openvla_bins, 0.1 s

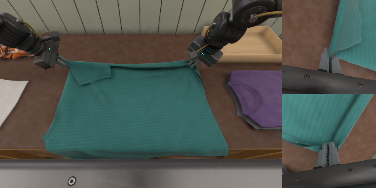R 225 -132 577, -11 28 95, -73 -68 11, 4. L -318 -126 574, 34 29 89, 2 95 -31, 3. Base. Head 0 57. Camera 504, 0 -54 -84

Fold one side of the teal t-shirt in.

128 122 136 131 129 128 0 128 122 136 131 127 129 3 128 128 128 128 128
